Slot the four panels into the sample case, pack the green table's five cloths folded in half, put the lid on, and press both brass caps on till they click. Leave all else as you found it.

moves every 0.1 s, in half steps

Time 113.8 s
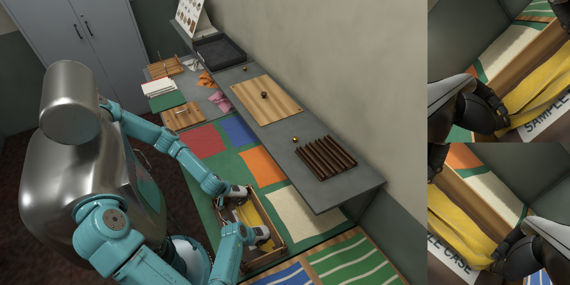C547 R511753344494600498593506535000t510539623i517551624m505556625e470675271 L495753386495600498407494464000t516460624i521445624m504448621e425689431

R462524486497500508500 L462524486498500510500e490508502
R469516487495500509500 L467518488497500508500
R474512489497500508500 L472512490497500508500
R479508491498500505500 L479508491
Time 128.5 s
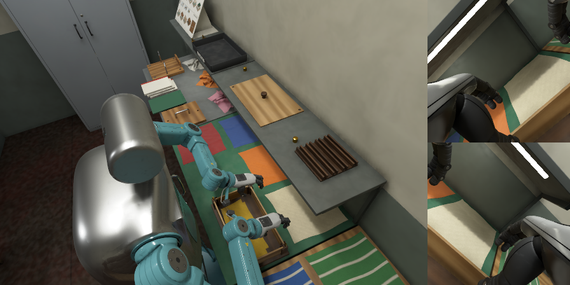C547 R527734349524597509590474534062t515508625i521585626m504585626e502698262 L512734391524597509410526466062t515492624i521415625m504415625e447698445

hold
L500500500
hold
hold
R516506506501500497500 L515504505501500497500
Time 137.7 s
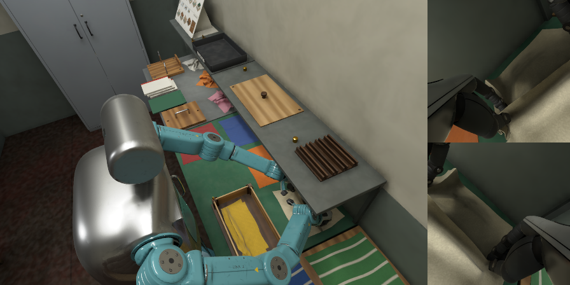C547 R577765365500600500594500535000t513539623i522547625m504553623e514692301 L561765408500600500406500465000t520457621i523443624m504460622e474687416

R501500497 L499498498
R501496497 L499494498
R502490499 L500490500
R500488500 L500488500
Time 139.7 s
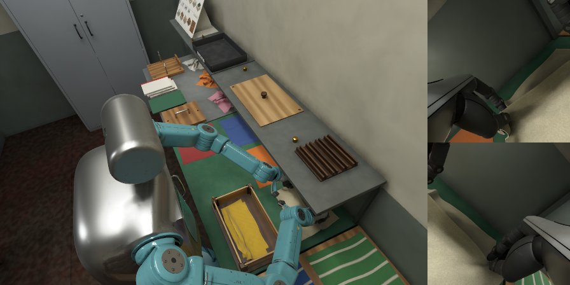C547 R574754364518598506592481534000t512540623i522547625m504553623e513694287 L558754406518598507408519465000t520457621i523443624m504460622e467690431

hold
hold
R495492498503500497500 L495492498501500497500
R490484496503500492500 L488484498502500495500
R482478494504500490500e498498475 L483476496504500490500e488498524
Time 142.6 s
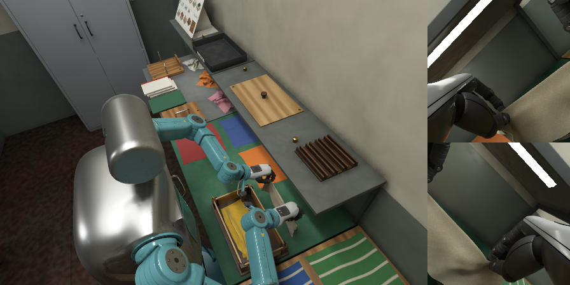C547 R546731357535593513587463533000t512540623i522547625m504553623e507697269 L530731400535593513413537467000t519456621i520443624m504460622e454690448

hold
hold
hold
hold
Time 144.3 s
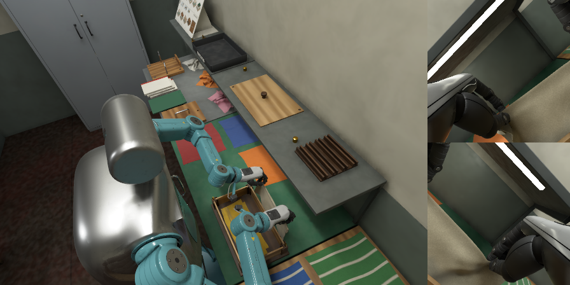C547 R537730354535593513587463533000t512540623i522547625m504553623e505697266 L521730397535593513413537467000t519456621i520443624m504460622e452692449

hold
hold
hold
hold
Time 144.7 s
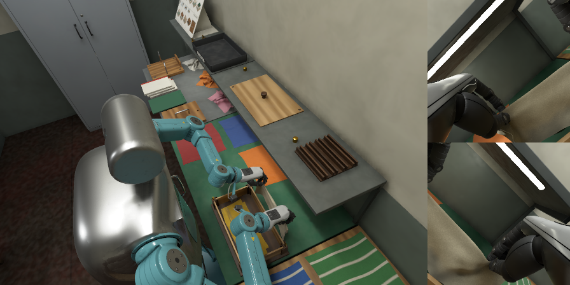C547 R537730354535593513587463533000t512540623i522547625m504553623e505697266 L521730397535593513413537467000t519456621i520443624m504460622e452692449

R500492500e480512500 L500492500e482514494
R500478500e452522500 L500478500e456534477
R498462501e435520505 L499462498e438538461
R500450500501500497500e431512511 L498450501e437528453
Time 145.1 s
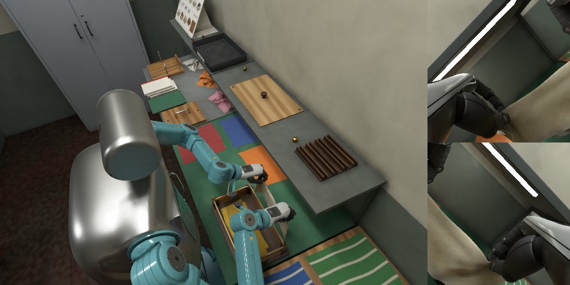C547 R537724354535593513587463533000t512540623i522547625m504553623e497701267 L522723396535593513413537467000t519456621i520443624m504460622e444697444

R500448500e433504517 L499448503e444516450
R500452500e437500520 L501454502e450508447
R500458500e438496524 L500460500e452506442
R500470500e435494525 L500470500e451504436
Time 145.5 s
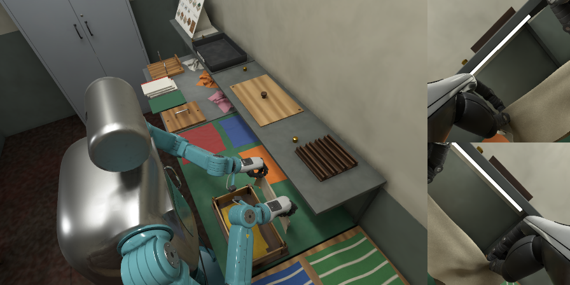C547 R538714354535593513587462533000t512540623i522547625m504553623e483701271 L521714397534593513413537467000t519456621i520443624m504460622e433699432

R500486500500500500500e437502526 L500484500e454508437
Re458508518 L500496500e471510458
L500502500e489508483
hold
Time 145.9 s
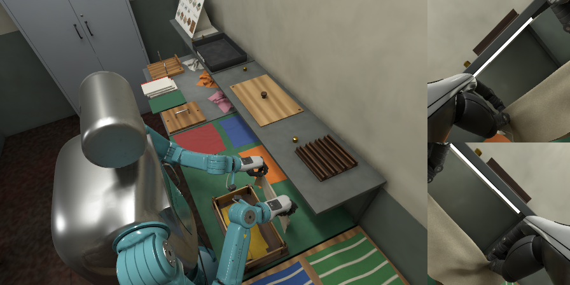C547 R538713354535593513587463533000t512540623i522547625m504553623e474701275 L521713397535593513413537467000t519456621i520443624m504460622e427701423

hold
hold
hold
B496500500
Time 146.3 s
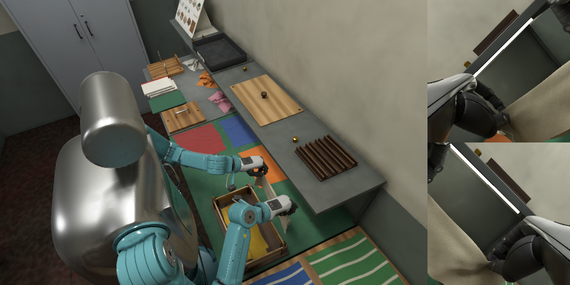C547 R538713354535593513587463533000t512540623i522547625m504553623e475701275 L521713397535593513413537467000t519456621i520443624m504460622e427701423

B484501499
B469502499
R492496497 B459502499
B459501499
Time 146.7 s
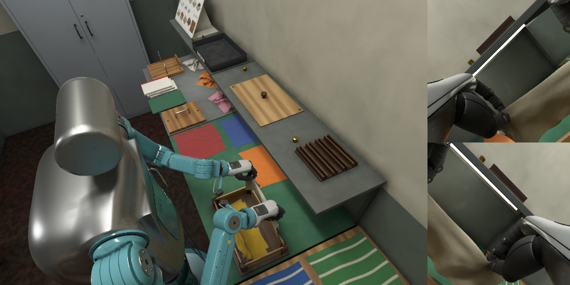C547 R524713349535593513587462533000t512540623i522547625m504553623e463701271 L508712392535593513413537467000t519456621i520443624m504460622e416701420

B468501499
B485501499
hold
hold
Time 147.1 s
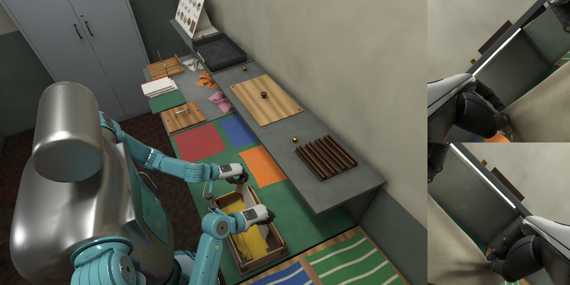C547 R518713347535593513587463532000t512540623i522547625m504553623e455701268 L502713390535593513413537468000t519456621i520442624m504460622e408701417

hold
L497498499
hold
hold
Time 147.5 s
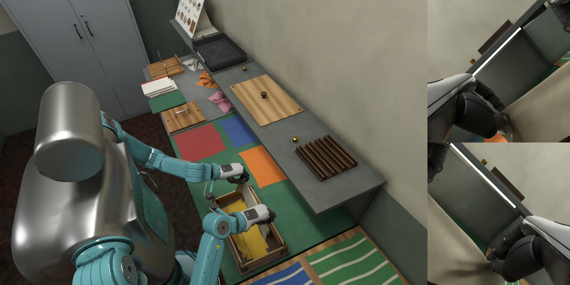C547 R518713347535593513587463532000t512540623i522547625m504553623e455701268 L503713390535593513413537468000t519456621i520442624m504460622e408701417

hold
hold
hold
hold
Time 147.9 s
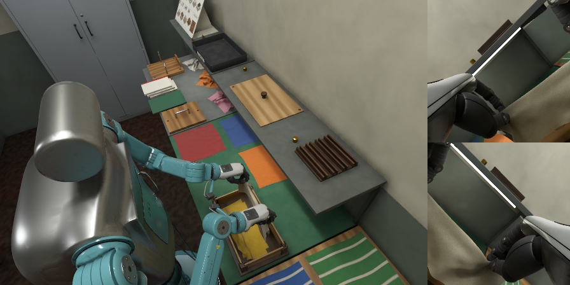C547 R518713347535593513587463532000t512540623i522547625m504553623e455701268 L503713390535593513413537468000t519456621i520442624m504460622e408701417

hold
hold
hold
hold
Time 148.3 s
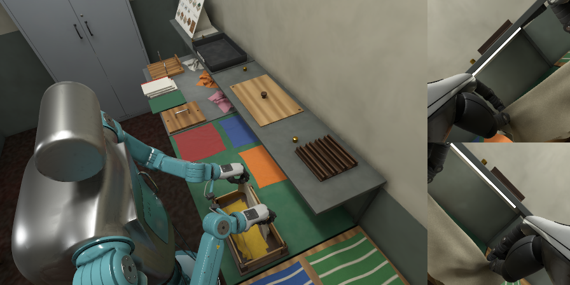C547 R518713347535593513587463532000t512540623i522547625m504553623e455701268 L503713390535593513413537468000t519456621i520442624m504460622e408701417

hold
hold
hold
hold
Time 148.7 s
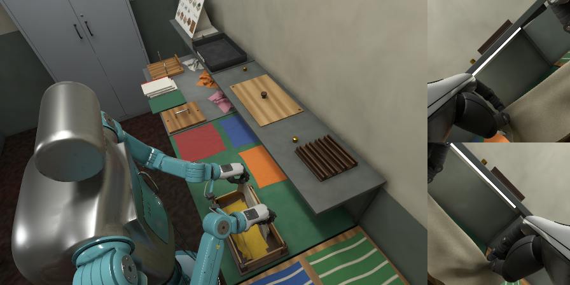C547 R518713347535593513587463532000t512540623i522547625m504553623e455701268 L503713390535593513413537468000t519456621i520442624m504460622e408701417

hold
hold
hold
hold
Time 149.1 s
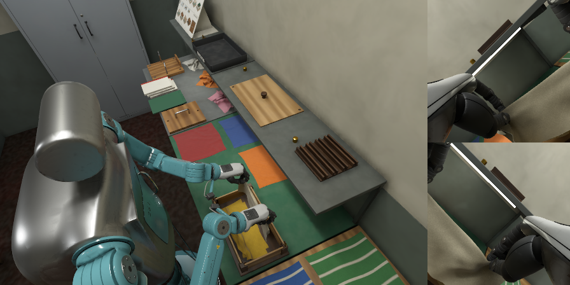C547 R518713347535593513587463532000t512540623i522547625m504553623e455701268 L503713390535593513413537468000t519456621i520442624m504460622e408701417

hold
hold
hold
R492508497499500503500 L492508497499500503500
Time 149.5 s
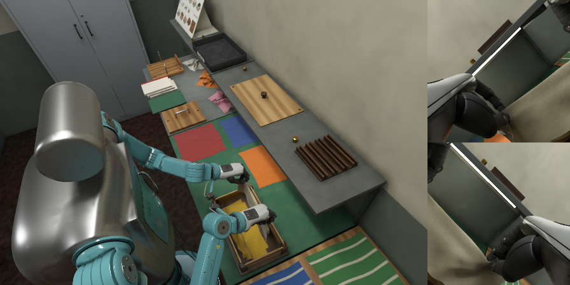C547 R518713347535593513587463532000t512540623i522547625m504553623e455701268 L502713390535593513413537468000t519456621i520442624m504460622e408701417

R484516494499500507500 L484516494499500507500
R474522489496500510500 L474524489496500510500
R468528485495500513500 L466528486495500513500
R463534483494500516500 L461532484494500516500
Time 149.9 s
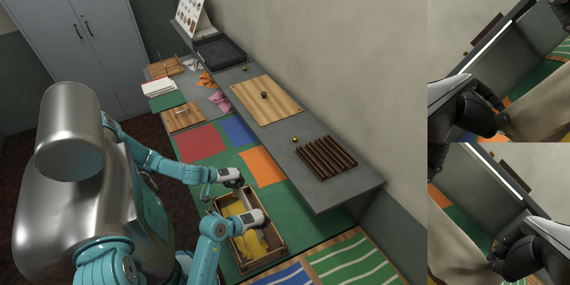C547 R512719345527596510590471533000t512540623i522547625m504553623e452702266 L496718387527596510410529467000t519456621i520443624m504460622e405702416

R458534483494500516500 L458534483494500516500
R453528481494500516500 L454530483494498516500
R450524480494498516500 L451526481494498516500
R450522480494500516500 L450520480494500516500e479504496
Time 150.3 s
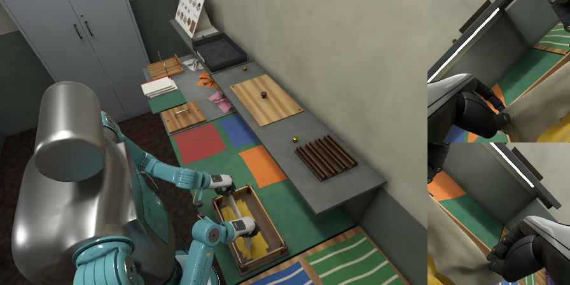C547 R501724340516599506592483535000t512540623i522547625m504553623e447702263 L485725383516599506408517465000t519456621i520443624m504460622e400704414

R450518480494500516500m501495498 L448516480494500518500e481504497
R454512483494500516500 L452512483495500515500
R459510485495500513500 L459510485496500512500
R469508489496500510500e494498490 L469508489498500510500
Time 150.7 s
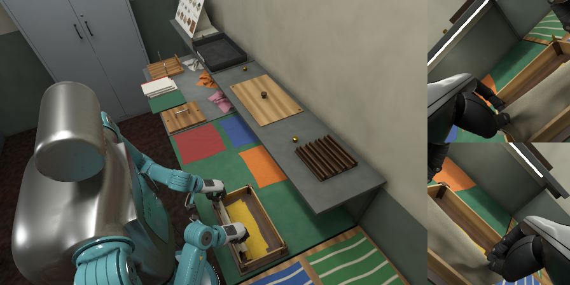C547 R491727337506600502593494535000t512540623i522547625m505553623e443703261 L475727379506600502407506465000t519456621i520443624m504460622e395704413

R479508491497500508500 L479506491497500508500
R491506495497500508500 L490508496497500508500
R497508499497500508500 L498510501497500508500
R503514501 L505514502
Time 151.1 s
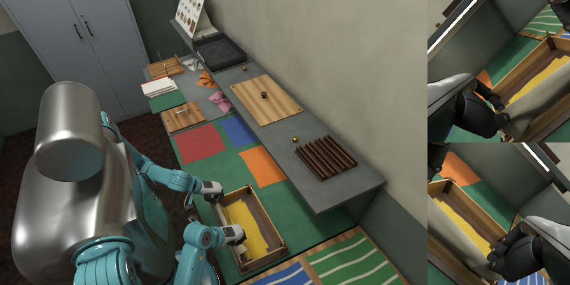C547 R489729336500600500594500535000t512540623i522547625m505553623e443702261 L473729379500600500406500465000t519456621i520442624m504460622e395705412

R508520503 L508518503
R514526503 L513524505
R520530507 L518530508
R531534511 L529534512
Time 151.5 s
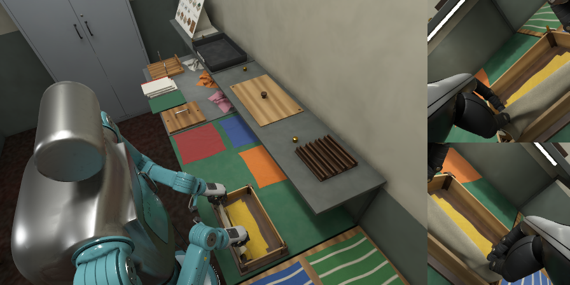C547 R493735337500600500594500535000t512540623i522547625m505553623e443702261 L477735380500600500406500465000t519456621i520442624m504460622e395704412

R538536514 L538536514
R546536517501500497500 L546538517
R549536519 L550538520500500496500
R550536520502500495500 L550538520501500493500
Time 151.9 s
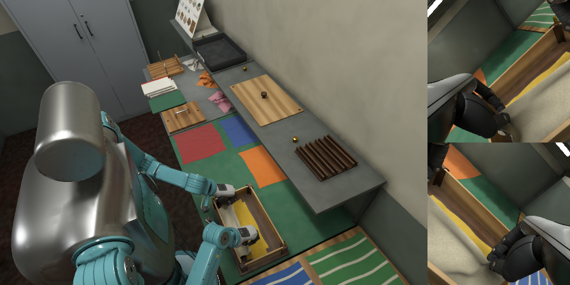C547 R503743341501600500594499535000t512540623i522547625m505553623e447703265 L487743383501600501406502465000t519456621i520442624m504460622e400704412

R550538520504500490500 L552538520502500490500e524496505
R546540517505500487500 L547538519504500490500e521496504
R543540515505500487500 L544538516505500487500e517498499
R536536513506500489500 L536536513505500487500
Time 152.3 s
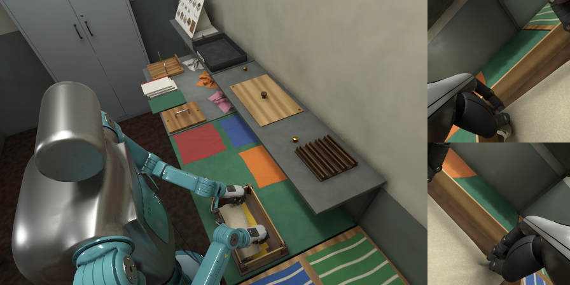C547 R513751345509599503593490535000t512540623i522547625m505553623e450703270 L497751387509600504407510465000t519456621i520442624m504460622e404703412

R529532512504500490500 L529532512504500490500
R524528510503500492500 L523528508502500490500
R518524506502500495500 L516524506
R510514502 L508514503
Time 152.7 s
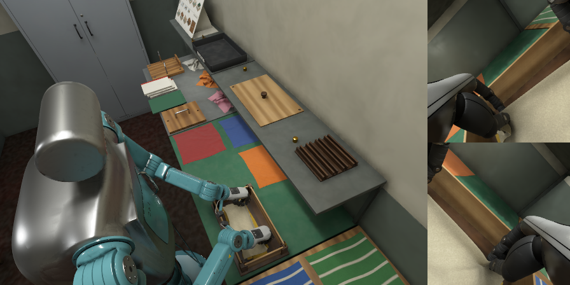C547 R518757346514599505593485535000t512540623i522547625m505553623e450703273 L501757389514599505408515465000t519456621i520442624m504460622e406703411

R503504501501500497500
hold
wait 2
Ri497482491
R497500499t505515494i498490495m500500499 Lt498490495i500510496m500497500
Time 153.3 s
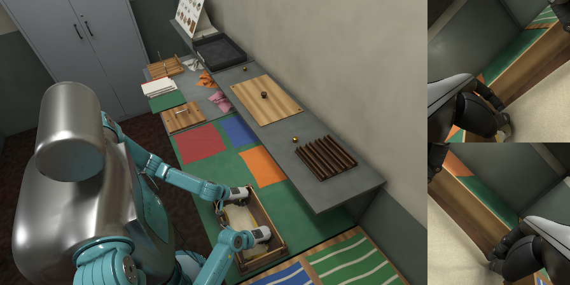C547 R518757347515599506592484535000t512540623i522547625m505552623e450704273 L501757389514599505408515465000t519456621i520442624m504460622e407703411

Rt503500499i499508501m499507501 L498500501t497504501i501500499m500484503
R497500499t503489502i500516501m499512502 L497500499t496515503i501493501m499478503
R499498498t504486502i499517501m499512502 L497498499t495517503i501492501m500477503
R500494500t502486502i500514499 L500492500t497515502i500492501m501484501
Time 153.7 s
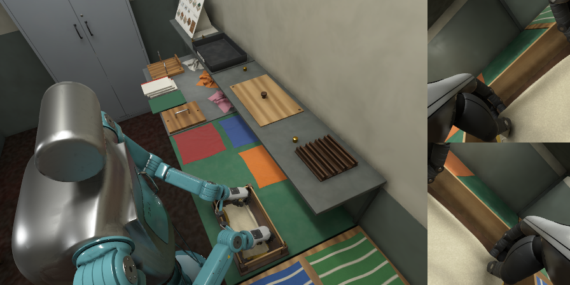C547 R517757346515599506592484535014t515533624i521560626m504563625e450704273 L501757389514599505408515465013t516467624i521437625m504440625e406703411

R501486502t500494501i500506500m500503501 L500486500t499506501i500497501m501493501
R501476502t500499500 L503478501i500499500m500499500
R503466501499500503500e517494493 L503466501t500499500
R503456501498500505500i500499500 L503454501499500503500
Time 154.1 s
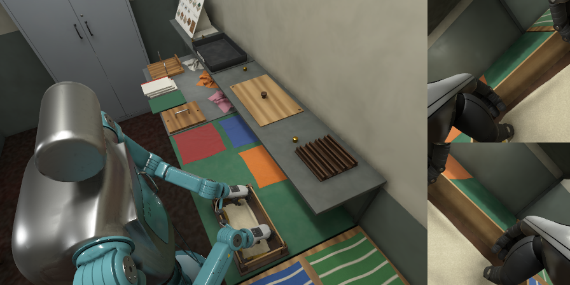C547 R517752347514599506593485535024t515527624i521566626m504566626e451703272 L501752389514599505408515465024t515473625i521434625m504434625e406703411

R495444498496500506500 L495444498499500507500
R487434495497500508500 L487434495497500508500
R480430493497500508500 L479430491497500508500e507494512
R476432490497500508500 L477434492498500510500
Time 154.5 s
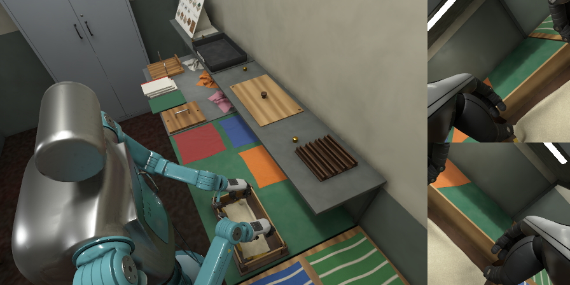C547 R515739346509600504593490535023t515528624i521566625m504566626e454702270 L499739388510599503407510465023t515472624i521434625m504434625e407702414

R479446491497500508500 L480446493497500508500
R484462494 L484460494498500505500
R492480497499500503500 L491478495
R497494499499500503500 L497494499501500502500
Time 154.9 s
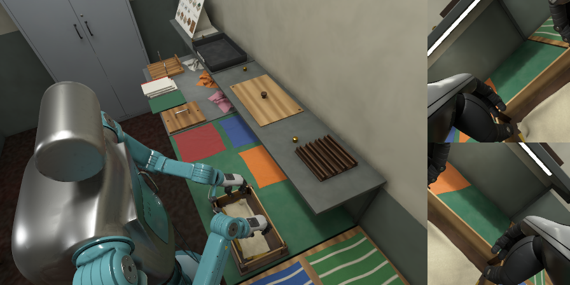C547 R511730344506600502593494535023t515528624i521566625m504566626e455702270 L495730387506600502407506464023t515472624i521434625m504434625e408702414

hold
hold
hold
hold
B500502500
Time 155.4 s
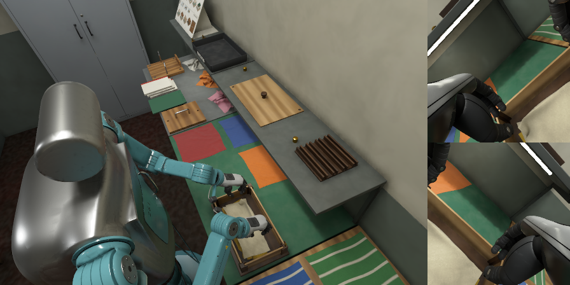C547 R511730344505600502593495535023t515528624i521566625m504566626e455701270 L495730387505600502407506464023t515472624i521434625m504434625e409702414

B500508500
R501498502 B500517500
B500526500
B500534500
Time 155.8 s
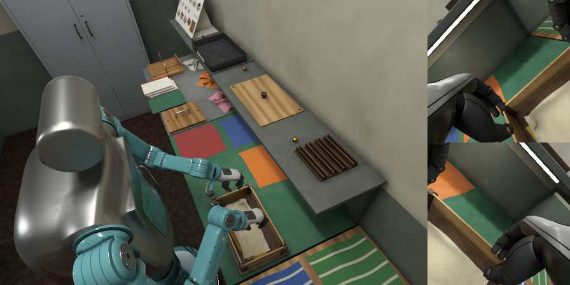C547 R508730352505600502593495535023t515528624i521566625m504566626e453701277 L492730395505600502407506464023t515472624i521434625m504434625e406702420

B500541501
B500548501
B500553500
B500558500
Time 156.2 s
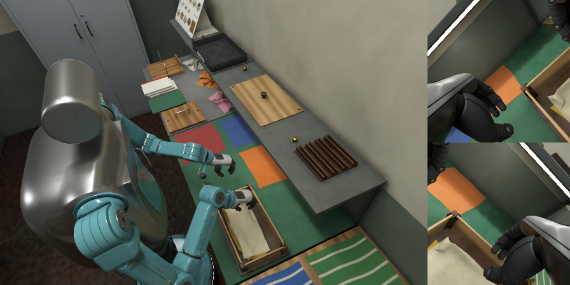C547 R500730373505600502593495535023t515528624i521566625m504566626e446701297 L484730416505600502407506464023t515472624i521434625m504434625e399702440

B500562501
B500565501
B500567500
B500568500
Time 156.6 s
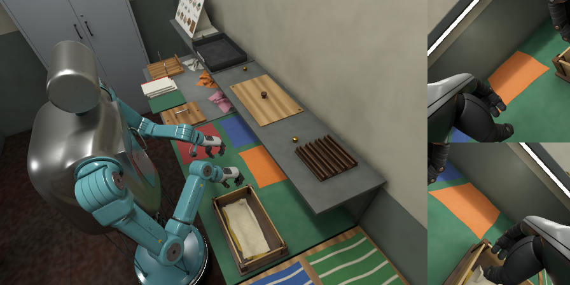C547 R490730401505600502593495535023t515528624i521566625m504566626e435701324 L473730444505600502407506464023t515472624i521434625m504434625e388702467

B500567501
B499565501
B499562500
B500558500
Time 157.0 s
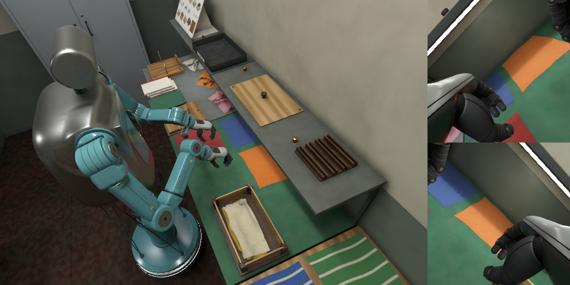C547 R479730429505600502593495536023t515528624i521566625m504566626e425701351 L463730471505600502407506464023t515472624i521434625m504434625e378702495

B500553501
B500547501
B500540500
B500533500
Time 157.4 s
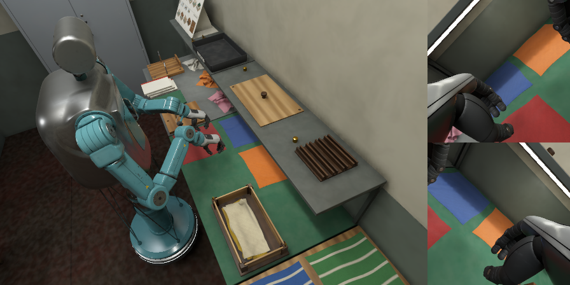C547 R472730448505600502593495536023t515528624i521566625m504566626e417701372 L456730490505600502407506464023t515472624i521434625m504434625e370702515

B500526500
B500517500
B500508500
hold
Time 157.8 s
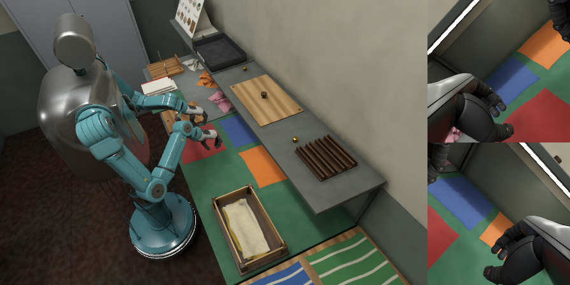C547 R470730454505600502593495536023t515528624i521566625m504566626e414701380 L453730496505600502407506464023t515472624i521434625m504434625e367702523

hold
hold
hold
hold
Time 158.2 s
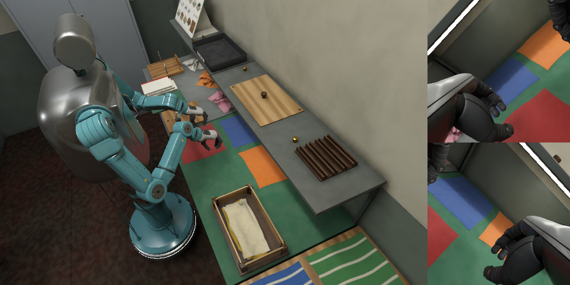C547 R470730453505600502593495536023t515528624i521566625m504566626e414701379 L453730496505600502407506464023t515472624i521434625m504434625e367702522

hold
R500502500i500501500 L500502500t500501500i500499500m500499500
R495506509t500494500i500506500m500506499 L495506509t500507500i500494500m500493500
R488512518t500488500i500512500m500512499 L488514518t500512500i500488500m500488500
R482520529499500503500t500484500i500516500m500515500 L484520528499500503500t500516500i500484500m500484500
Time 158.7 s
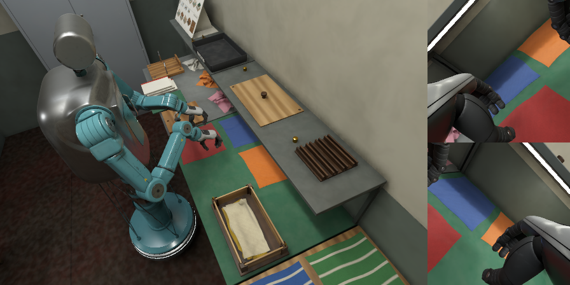C547 R468732456505600502593495536038t515520624i521574626m504574625e414702381 L452732498505600502407505464039t515480624i521426625m504426625e365702524

R478528535t500485500i500514500m500514500 L480526534t500514500i500486500m500486500
R476532540 L476532540499500503500
R473534544499500503500 L473534544
R471534545e505500528 L473534544499502503500
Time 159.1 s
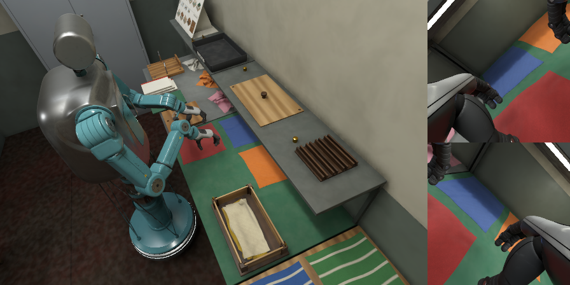C547 R463739465502600501593497536061t515508624i521585626m504585625e411704388 L447739507503600501407503464062t515491624i521415625m504415625e358701529

R473534544499500503500e513496525 L473534544
R475534543e500500530 L473534544499500503500
R473532544499500503500e489504537 L473534544499500503500
R473530539e486502534 L476530540499500503500
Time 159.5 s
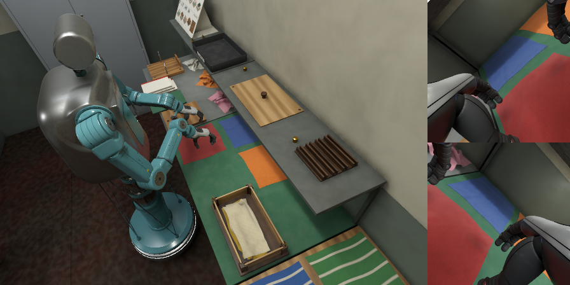C547 R457746474501600500593499536062t515508624i521585626m504585625e411704395 L441746517501600501406501465062t515492624i521415625m504414625e350700536

R478526535e488500529 L480528534
R483520527501500502500 L486520528
R490514517 L490514517498500501500
R495508509 L495508509
